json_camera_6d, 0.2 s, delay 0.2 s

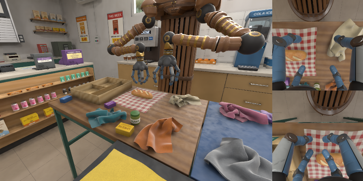R 38 -80 1087, 2 94 35, 19 34 -92, 50, tips 0 -35 179, 34 0 179, 0 35 179, -34 0 179. L 220 -77 902, 2 93 36, 98 -8 17, 137, tips 0 79 179, 78 0 179, 0 -78 179, -77 0 179. Base. Camera 391, -2 -93 -36
{"right": {"position": [0.038, -0.080, 1.087], "rotation": [0.982, -0.083, 0.171, 0.189, 0.344, -0.920], "gripper": 0.050, "thumb": [0.000, -0.035, 0.179], "index": [0.034, 0.000, 0.179], "middle": [0.000, 0.035, 0.179], "ring": [-0.034, 0.000, 0.179]}, "left": {"position": [0.220, -0.077, 0.902], "rotation": [-0.192, -0.348, 0.918, 0.981, -0.084, 0.174], "gripper": 0.137, "thumb": [0.000, 0.079, 0.179], "index": [0.078, 0.000, 0.179], "middle": [0.000, -0.078, 0.179], "ring": [-0.077, 0.000, 0.179]}, "base": [0.000, 0.000, 0.000]}

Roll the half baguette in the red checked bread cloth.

{"right": {"position": [0.038, -0.080, 1.087], "rotation": [0.982, -0.083, 0.171, 0.189, 0.344, -0.920], "gripper": 0.050, "thumb": [0.000, -0.035, 0.179], "index": [0.035, 0.000, 0.179], "middle": [0.000, 0.035, 0.179], "ring": [-0.035, 0.000, 0.179]}, "left": {"position": [0.215, -0.074, 0.913], "rotation": [-0.191, -0.349, 0.918, 0.981, -0.083, 0.173], "gripper": 0.129, "thumb": [0.000, 0.074, 0.179], "index": [0.072, 0.000, 0.179], "middle": [0.000, -0.072, 0.179], "ring": [-0.072, 0.000, 0.179]}, "base": [0.000, 0.000, 0.000]}
